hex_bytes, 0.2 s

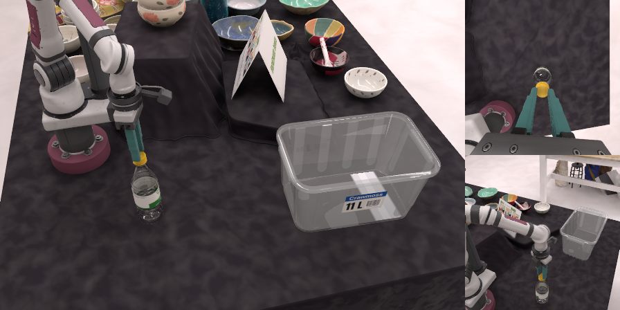R -224 737 781, 1 100 -1, -9 0 -100, 22. Camera 966, -1 69 72, 100 1 0

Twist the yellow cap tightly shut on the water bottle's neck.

7F68018008037FEA94BB1
